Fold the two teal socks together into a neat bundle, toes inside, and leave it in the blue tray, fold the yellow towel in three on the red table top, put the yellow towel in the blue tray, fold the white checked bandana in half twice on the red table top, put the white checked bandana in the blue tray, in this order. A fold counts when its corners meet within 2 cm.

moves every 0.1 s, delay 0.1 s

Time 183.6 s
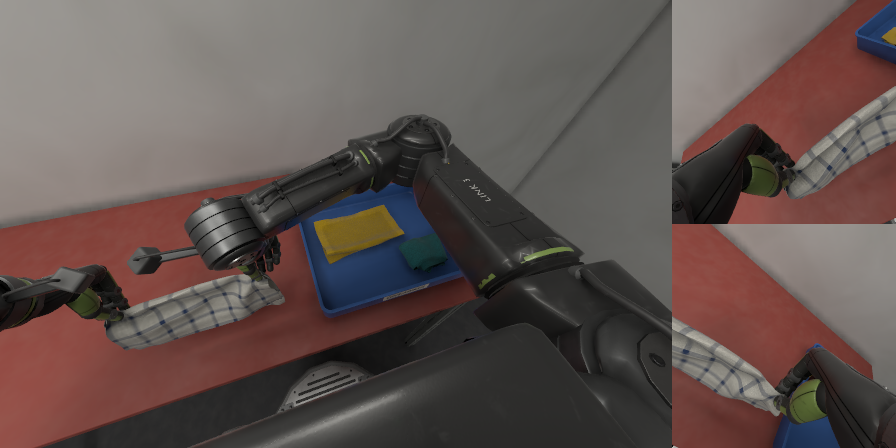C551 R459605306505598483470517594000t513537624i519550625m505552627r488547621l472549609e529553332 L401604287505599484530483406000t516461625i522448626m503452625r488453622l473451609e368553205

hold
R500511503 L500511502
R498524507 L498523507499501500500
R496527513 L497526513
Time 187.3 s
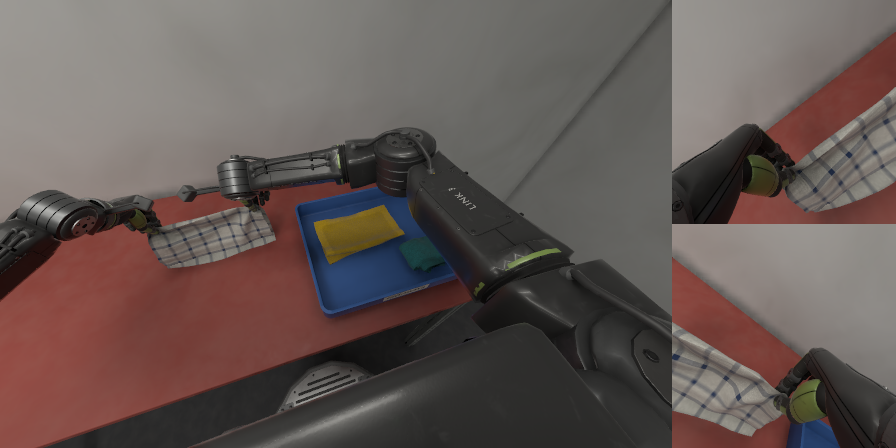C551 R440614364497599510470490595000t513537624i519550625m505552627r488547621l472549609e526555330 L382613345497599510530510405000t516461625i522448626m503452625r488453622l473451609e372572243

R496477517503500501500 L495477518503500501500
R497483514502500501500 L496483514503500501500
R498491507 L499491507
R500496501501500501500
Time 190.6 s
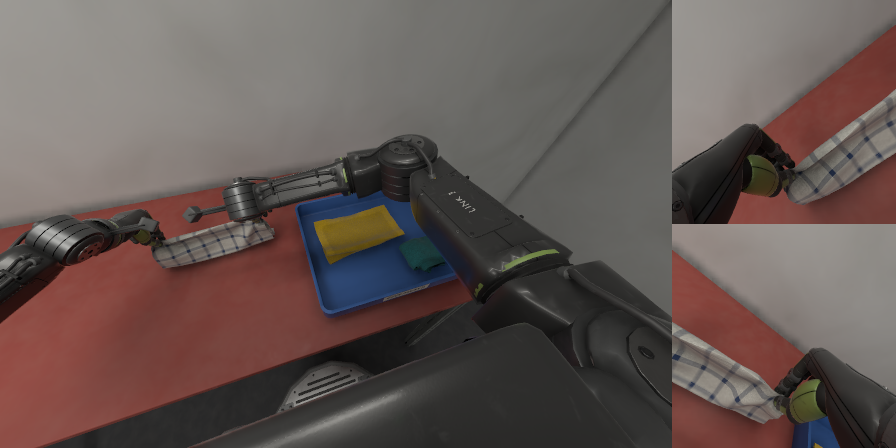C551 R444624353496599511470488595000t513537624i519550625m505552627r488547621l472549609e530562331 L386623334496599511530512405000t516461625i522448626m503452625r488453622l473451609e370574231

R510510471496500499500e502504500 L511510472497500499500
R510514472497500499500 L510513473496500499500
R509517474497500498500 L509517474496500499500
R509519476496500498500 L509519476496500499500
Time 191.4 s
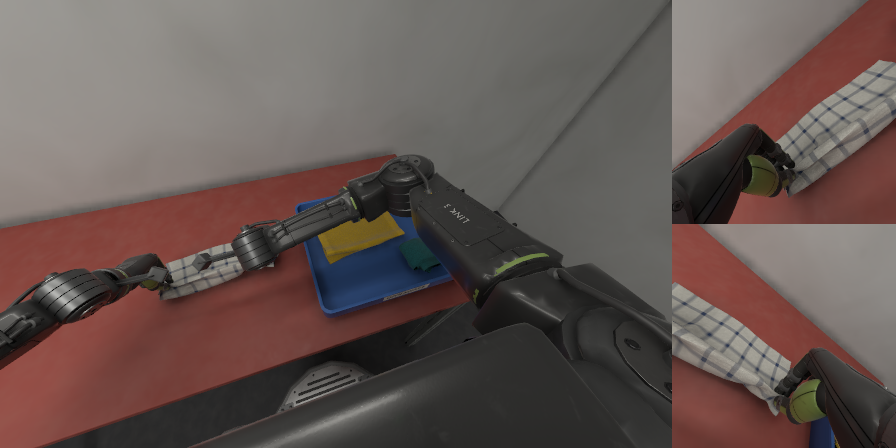C551 R451639330500600501469499595000t513537624i519550625m505552627r488547621l472549609e530571329 L393638312499600501531501405000t516461625i522448626m503452625r488453622l473451609e369572219

R508516478e498511496 L508516478499500500500
R507512480499500500500e498511496 L508511480
R504505488 L505505489
L502501496
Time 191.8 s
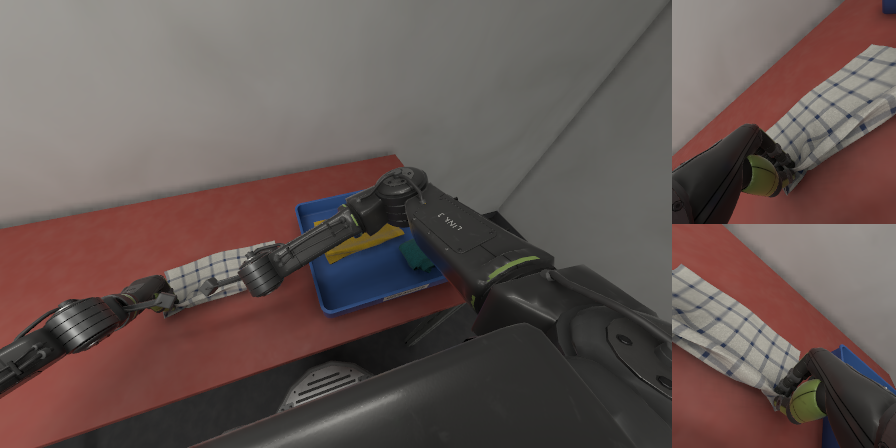C551 R454646322500600499470501595000t513537624i519550625m505552627r488547621l472549609e530576328 L396645303500600499531500405000t516461625i522448626m503452625r488453622l473451609e369571216

R501499500
hold
hold
hold
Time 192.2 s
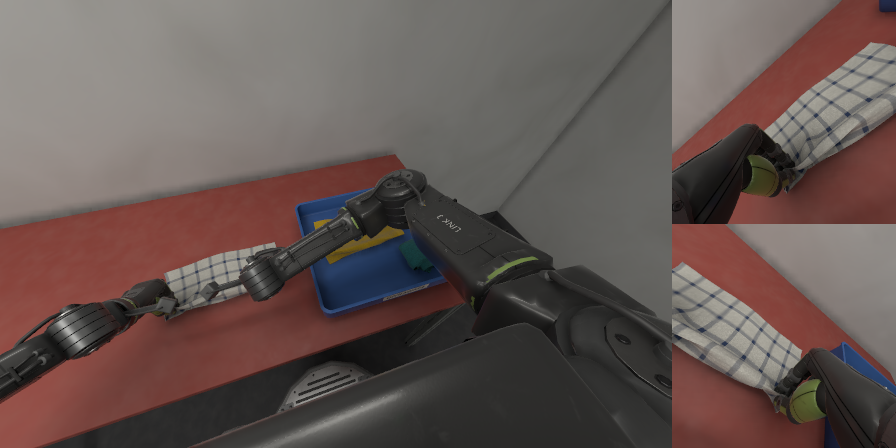C551 R454646321500600499470501595000t513537624i519550625m505552627r488547621l472549609e530576328 L396645303500600499531499405000t516461625i522448626m503452625r488453622l473451609e369571215

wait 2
R501487500496500499500 L501487500495500498500
R501474500491500497500 L501474500491500497500
R501465500488500496500 L501465500488500496500
R501462499487500496500e502478506 L501462499486500496500
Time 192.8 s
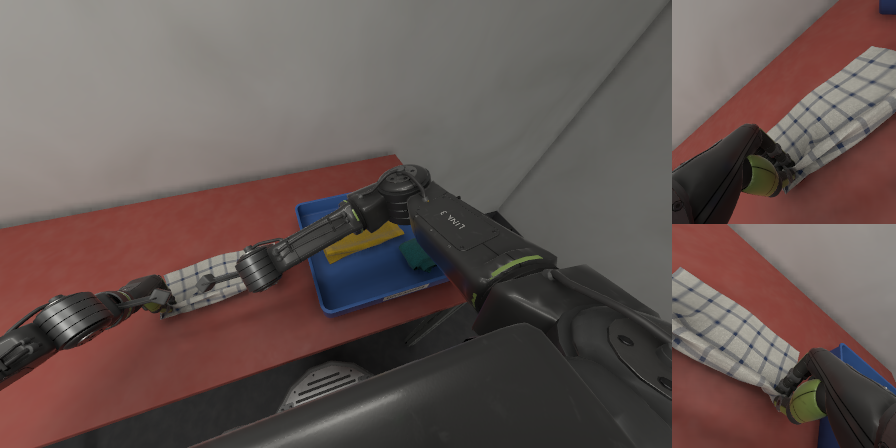C551 R454639321504599490470510595000t513537624i519550626m505552627r488547621l472549609e531571330 L396638303503599490531490405000t516461625i522448626m503452625r488453622l473451609e368568217

R502462497486499496500e501478505 L502462498486500495500
R502463496486499496500e502482504 L503464496486500495500
R503466494486500496500e499486502 L504466494485500495500
R504469492485500495500e498489501 L504468492485500495500
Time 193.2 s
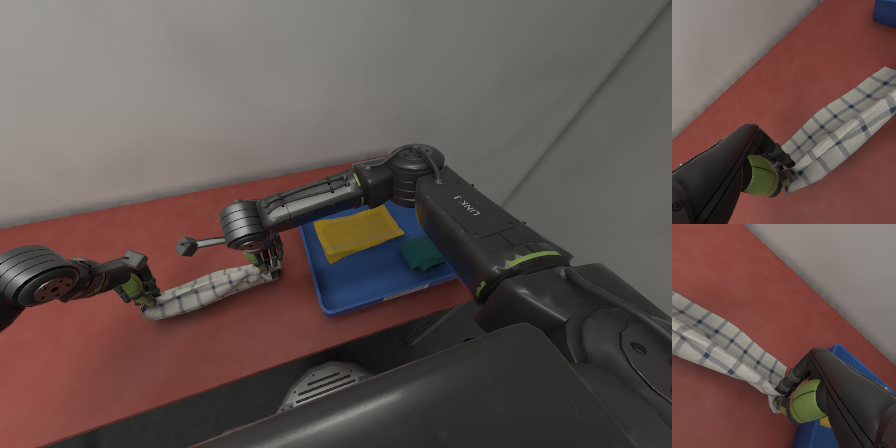C551 R455623319510595470471532590000t513537624i519550625m505552627r488547621l472549609e532562331 L397622301510595470529468410000t516461625i522448626m503452625r488453622l473451609e367566223

R505472489486500495500e499490501 L504472489486500496500
R505475486486500496500 L505475487486500496500
R505478485487500496500 L506478486486500496500
R505481486488500496500 L506481486487500496500
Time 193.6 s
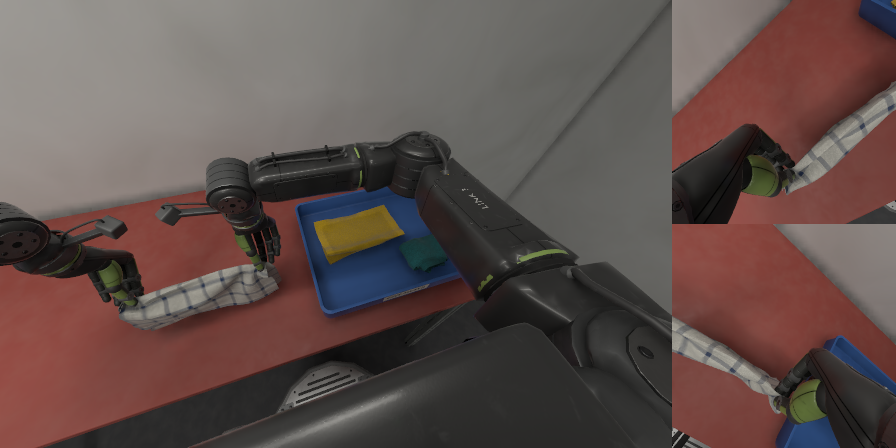C551 R456611313516585450474552581000t513537624i519550625m505552627r488547621l472549609e532559331 L398610295516585450526448419000t516461625i522448626m503452625r488453622l473451609e367564229

R505485487490500497500 L505485488490500497500
R504489490492500498500 L504488491493500498500
R503494494 L503493494496500499500
hold
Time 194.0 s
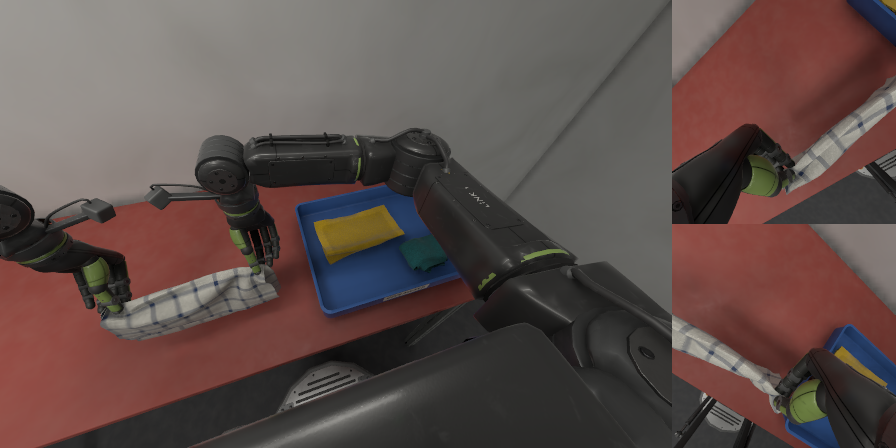C551 R458605308519577439476564573000t513537624i519550625m505552627r488547621l472549609e531559331 L400604290519577439523436427000t516461625i522448626m503452626r488453622l473451609e367564231

hold
R501499500500500500500
hold
hold
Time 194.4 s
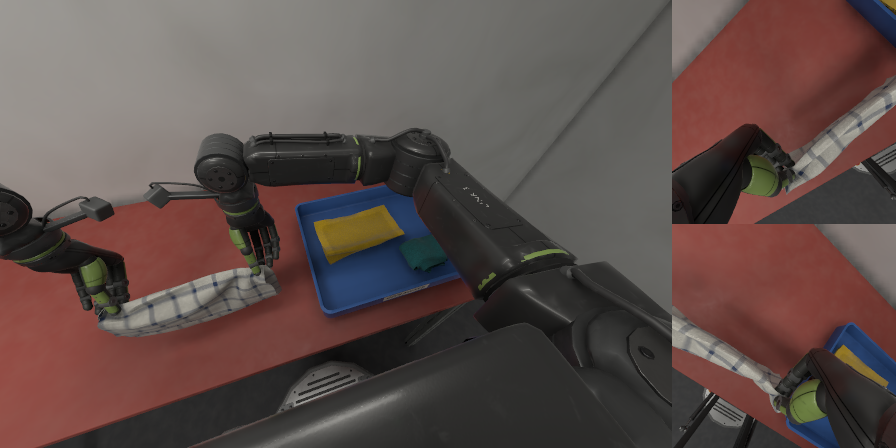C551 R458605308520577439476564573000t513537624i519550625m505552627r488547621l472549609e531559331 L400604290519577439523436427000t516461625i522448626m503452626r488453622l473451609e367564231

hold
hold
hold
hold
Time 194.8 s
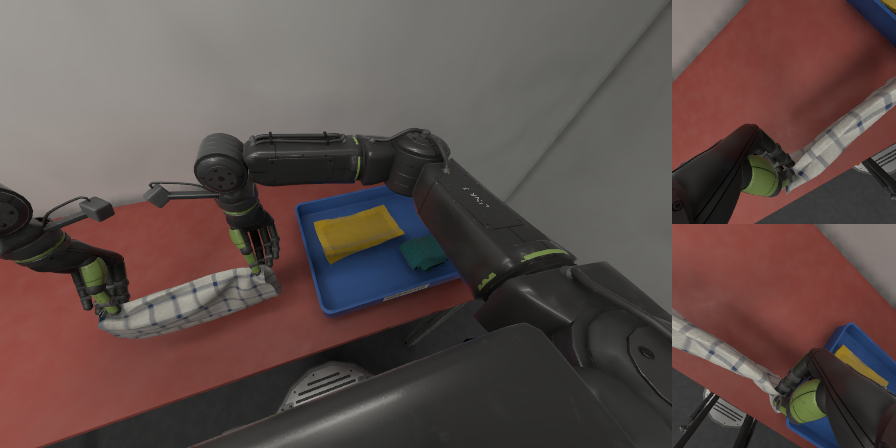C551 R458605308520577439476564573000t513537624i519550625m505552627r488547621l472549609e531559331 L400604290519577439523436427000t516461625i522448626m503452626r488453622l473451609e367564231

hold
hold
hold
hold
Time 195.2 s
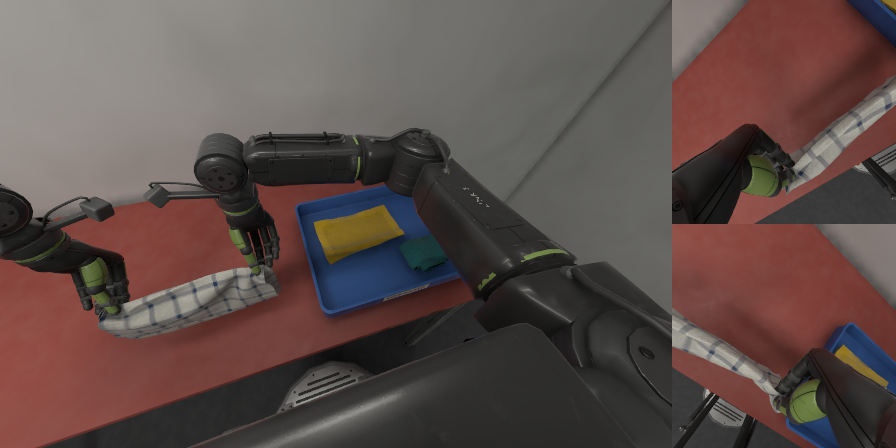C551 R458605308520577439476564573000t513537624i519550625m505552627r488547621l472549609e531559331 L400604290519577439523436427000t516461625i522448626m503452626r488453622l473451609e367564231

R501511502 L501511502500499500500
R500522506 L500522506
R498525512499500499500 L498524511
R496522516 L496521515
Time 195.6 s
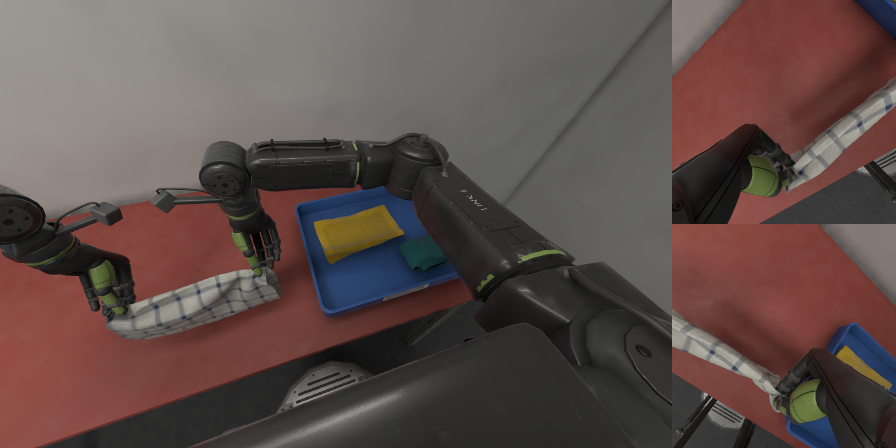C551 R457612310520577439476564573000t513537624i519550625m505552627r488547621l472549609e531563331 L400611292520576439524435427000t516461625i522448626m503452626r488453622l473451609e368567233

R495518519 L495518519
R494514522 L494514522
R493509525 L493509524
R493506526 L492505525
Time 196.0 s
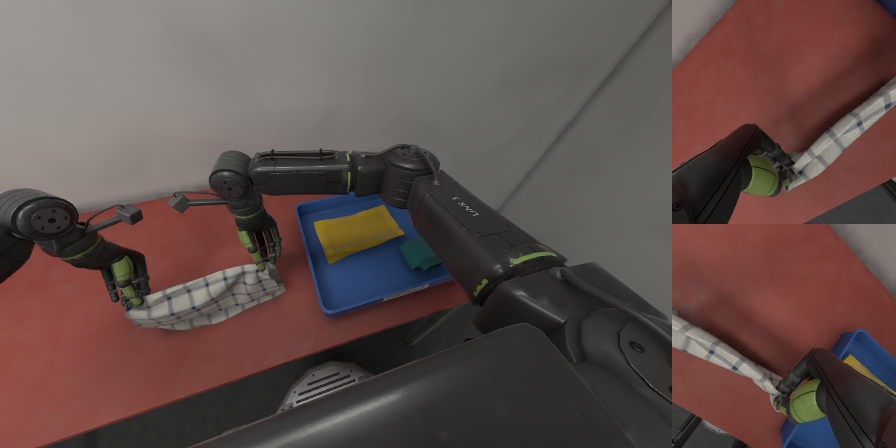C551 R455619319521576438477565572000t513537624i519550625m505552627r488547621l472549609e528566329 L397618301520576438524435428000t516461625i522448626m503452626r488453622l473451609e371570240

R493503526 L492503526
R493501526 L493501526
R493500524 L493500524
R495500520 L494500520e507498519
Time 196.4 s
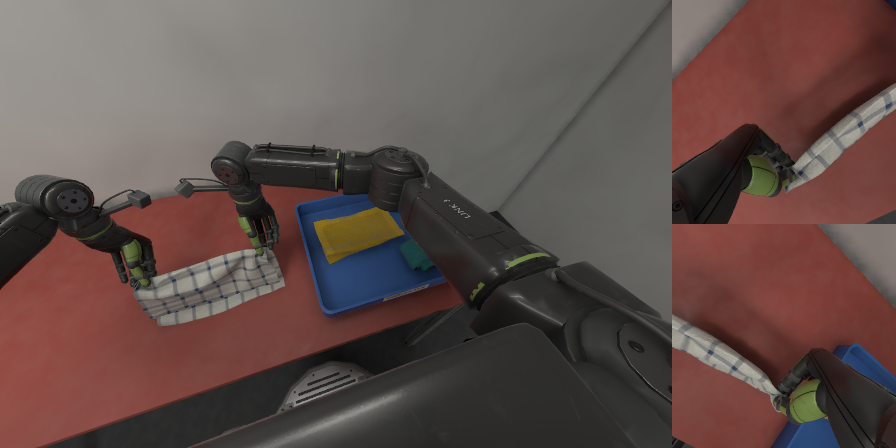C551 R451621331521576438477565572000t513537624i519550625m505552627r488547621l472549609e523565328 L393620312520576438524435428000t516461625i522448626m503452626r488453622l473451609e374572250

R498499511 L497499511
R500498503
R502498499501500501500 L502498499
hold
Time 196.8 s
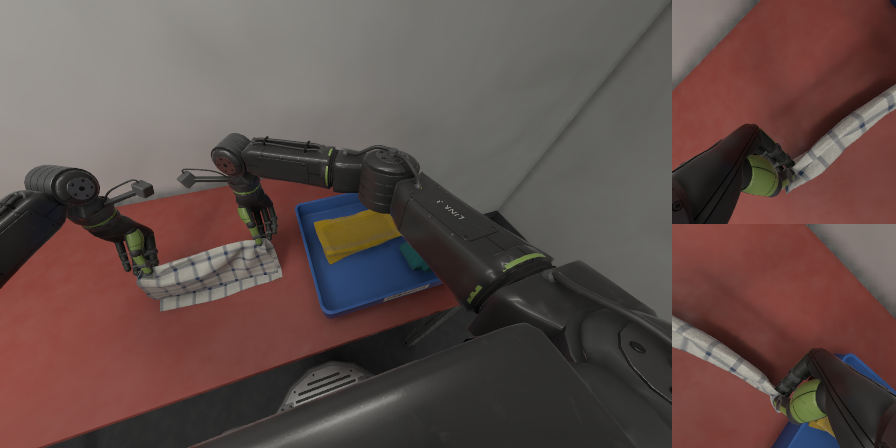C551 R449621335520576438477565572000t513537624i519550625m505552627r488547621l472549609e521565327 L391620317520576439524435427000t516461625i522448626m503452626r488453622l473451609e375571252

hold
hold
hold
R501499499
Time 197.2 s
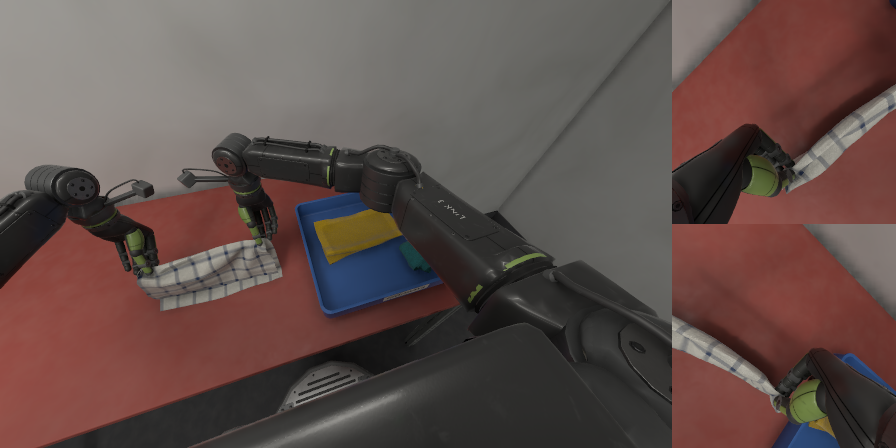C551 R450621335520576439476565573000t513537624i519550625m505552627r488547621l472549609e521565327 L392620317520577439524436427000t516461625i522448626m503452626r488453622l473451609e375571252

hold
R503499494499500499500 L503499494499500499500
R505500488497500499500e500498501 L505499487496500499500
R506500484495501499500e502501501 L507499483495500498500
R506499483495501498500 L507499483495500498500
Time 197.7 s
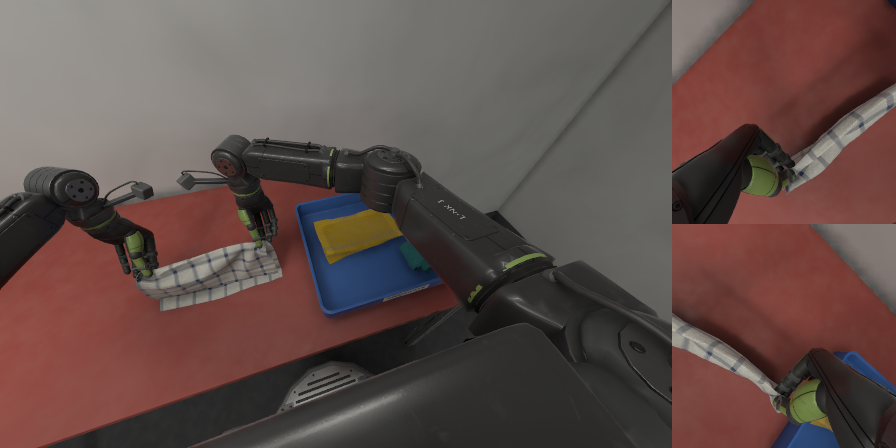C551 R451621332521574436477567571000t513537624i519550625m505552627r488547621l472549609e522565328 L393620313521574436523433430000t516461625i522448626m503452626r488453622l473451609e374571251

R506500483495500498500 L506499484495500499500
R506500484495500499500 L506500485495500499500
R504500489496500499500 L505500489496500499500
hold
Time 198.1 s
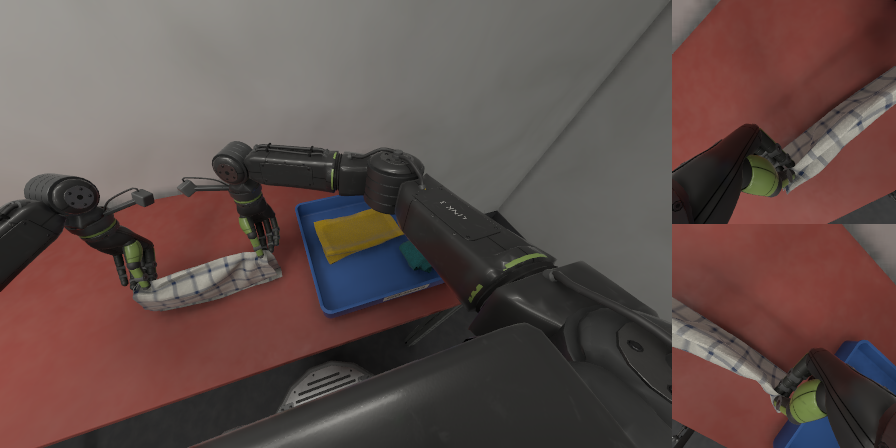C551 R452622325522569431480573566000t513536624i519550625m505552627r488547621l472549609e524567328 L395620307522569431521427435000t516461625i522448626m503452626r488453622l473451609e374572249

hold
hold
hold
hold
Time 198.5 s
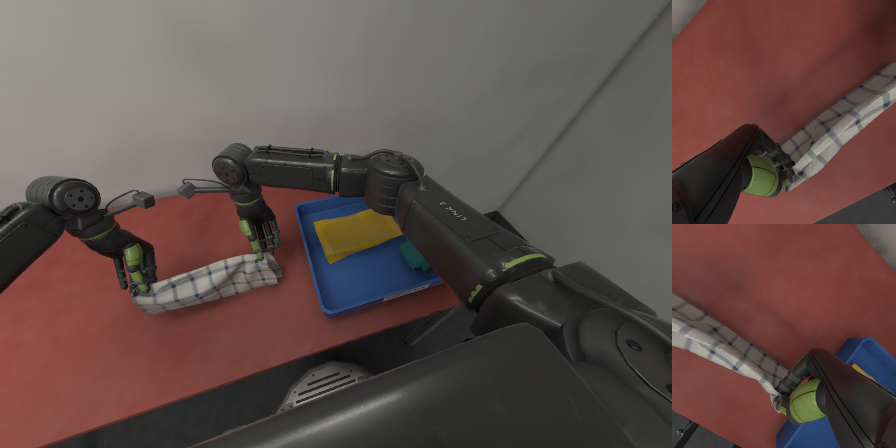C551 R452622325523568430480573565000t513536624i519550625m505552627r488547621l472549609e523567328 L395620306523568430521427435000t516461625i522448626m503452626r488453622l473451609e374572248

hold
hold
R502499499
hold
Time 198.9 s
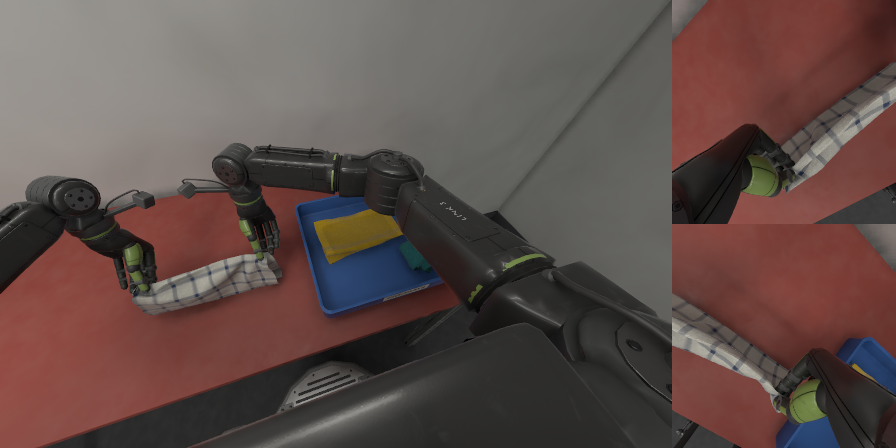C551 R452622325523568430480573565000t513536624i519550625m505552627r488547621l472549609e523567328 L395620306523568430521427435000t516461625i522448626m503452626r488453622l473451609e374572249

hold
hold
hold
hold
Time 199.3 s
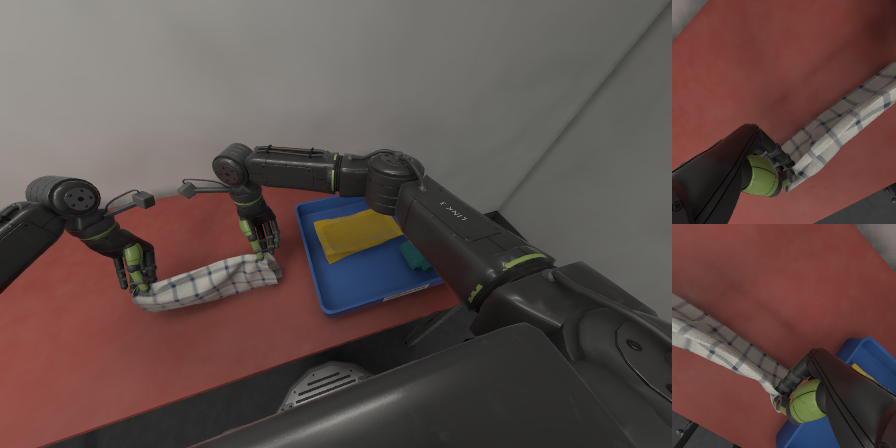C551 R453622325523568430480573565000t513536624i519550625m505552627r488547621l472549609e523567328 L395620306523568430521427435000t516461625i522448626m503452626r488453622l473451609e374572249

hold
R504503492502500501500 L503503492502501500500
R506508487504500502500 L505508487505501501500
R504508493507500503500 L503508493507500503500
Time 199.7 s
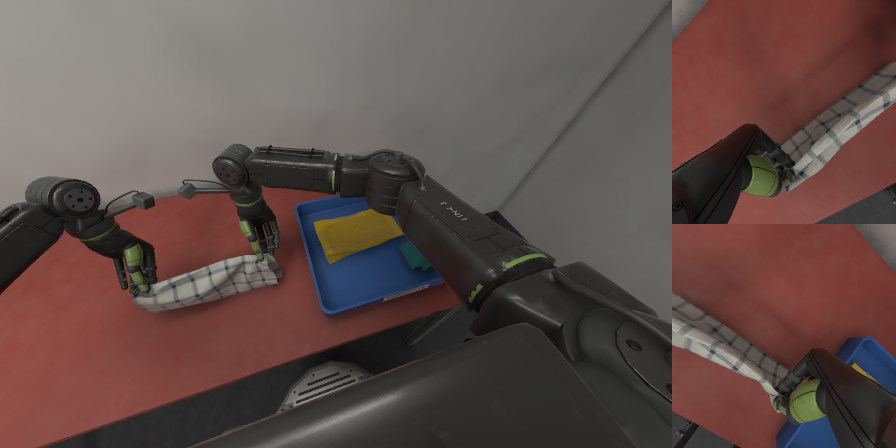C551 R453623323522570432479572566000t513536624i519550625m505552627r488547621l472549609e526568328 L396622304522570432521428434000t516461625i522448626m503452626r488453622l473451609e372572244

R500505503510500504500 L500505503509500503500
R499503508511500504500 L499503508511500503500
R498501509510500503500 L498501509511500504500
R498500508510500503500 L498500508511500504500
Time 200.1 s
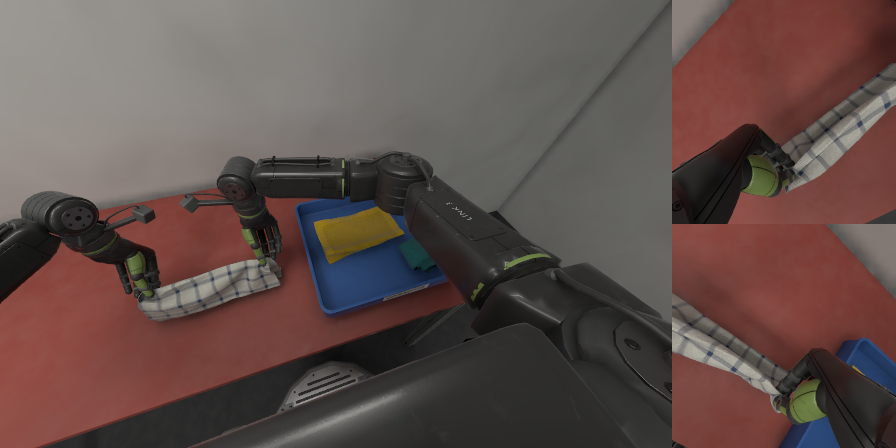C551 R453626325518580443476560576000t513537624i519550625m505552627r488547621l472549609e528568329 L395625306519580442524440424000t516461625i522448626m503452626r488453622l473451609e371572241

R499499507511500504500 L498499507511500503500
R499499508511500504500 L498499507511500503500
R498500508511500503500e501494501 L499500508511500504500
R498501509511500503500 L499501509511500504500
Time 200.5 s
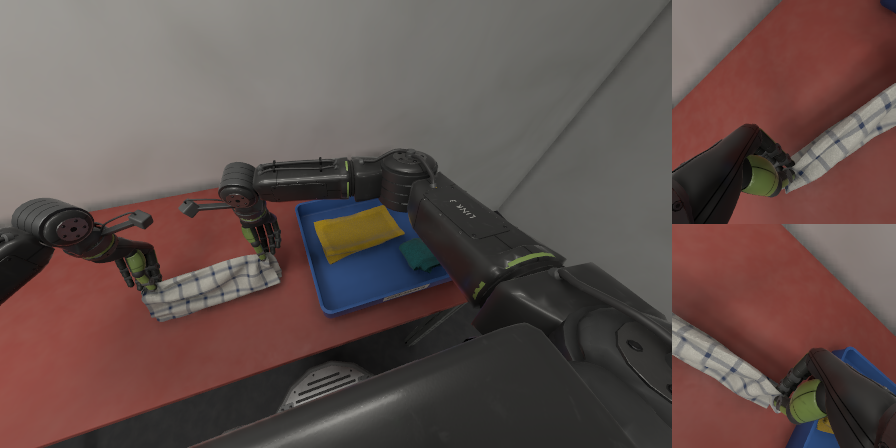C551 R451627329514589456473546585000t513537624i519550625m505552627r488547621l472549609e530566330 L393626311514589456526454415000t516461625i522448626m503452626r488453622l473451609e370572236

R498502510511500504500 L498502510511500503500
R498504511511500504500 L497504511510500503500
R498507512510500503500 L497506512510500504500
R497508512510500503500 L498507513511500504500
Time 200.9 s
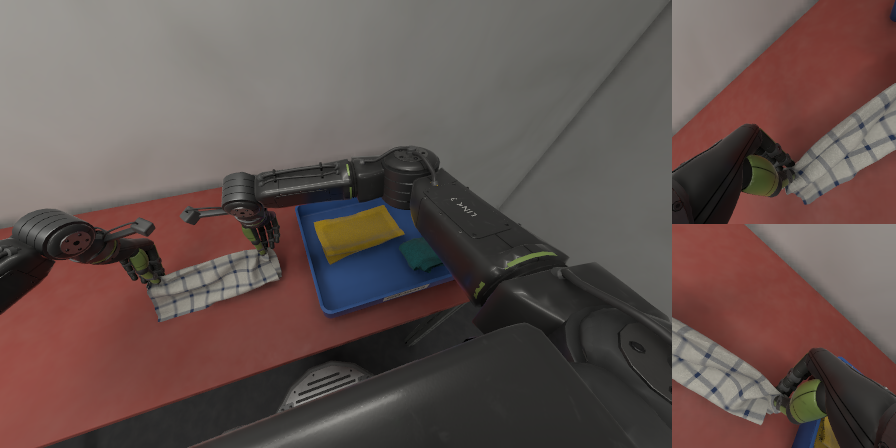C551 R450629335509596472471530591000t513537624i519550625m505552627r488547621l472549609e530566330 L392628316509595471529470409000t516461625i522448626m503452625r488453622l473451609e370573234

R497509513511500504500 L497509513511500503500
R496511513511500504500 L496512513511500503500
R497516515510500503500 L496516514511500503500
R496521516509500503500e493510496 L497520516510500503500
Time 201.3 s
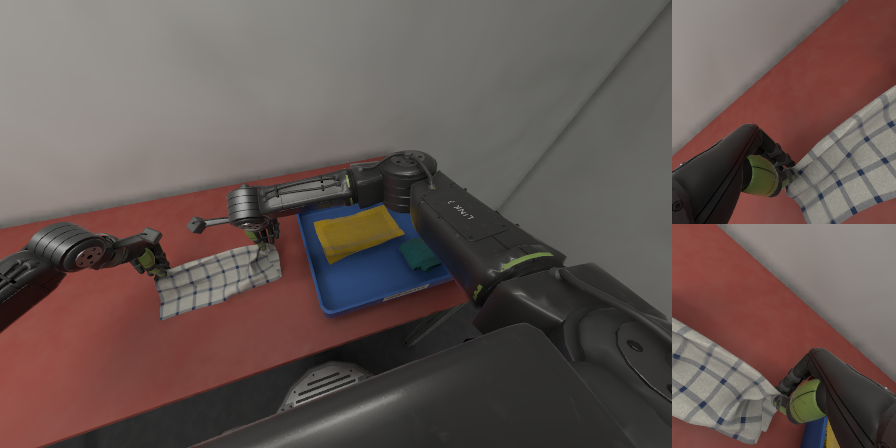C551 R447634342504599487469514594000t513537624i519550625m505552627r488547621l472549609e530569329 L389633323505599487530486406000t516461625i522448626m503452625r488453622l473451609e371576232

R496523515509500503500e493512495 L496523516508500503500
R497522513507500503500e494513495 L497522513506500503500
R498518509504500502500e495510496 L498517509505500502500
R500509504 L500509504
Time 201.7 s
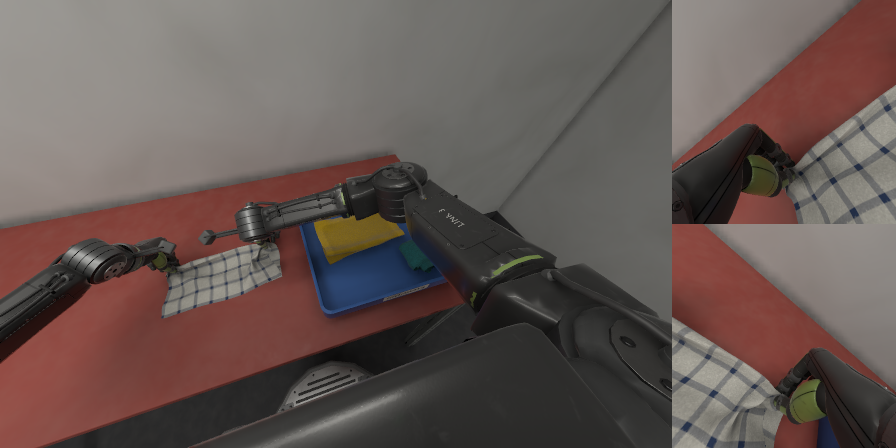C551 R445644349501600498469502595000t513537624i519550625m505552627r488547621l472549609e528574327 L388643330501600498530498405000t516461625i522448626m503452625r488453622l473451609e373581234

R501501501 L501502500
R501498500501500500500 Le499496502
hold
hold
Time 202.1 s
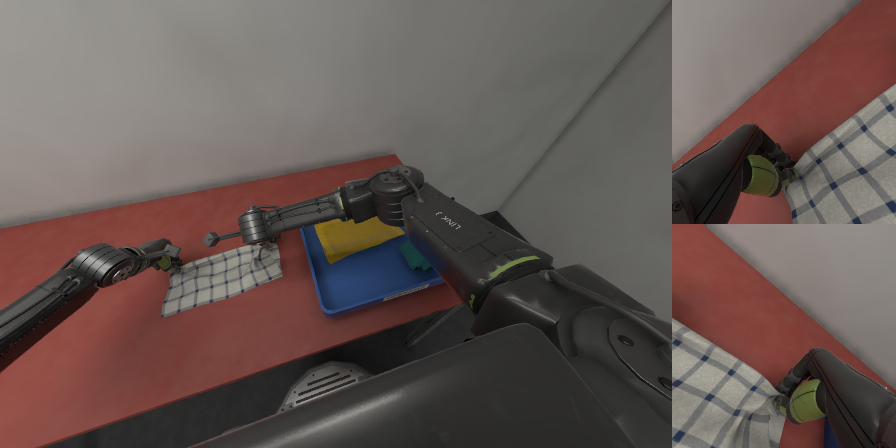C551 R445646350500600500469501595000t513537624i519550625m505552627r488547621l472549609e527574327 L387645331500600499530499405000t516461625i522448626m503452625r488453622l473451609e373581235

hold
R503490493502500501500 L503489493502500501500
R505480486504501502500 L505479487504499501500
R507475483505501502500 L506475483505499502500
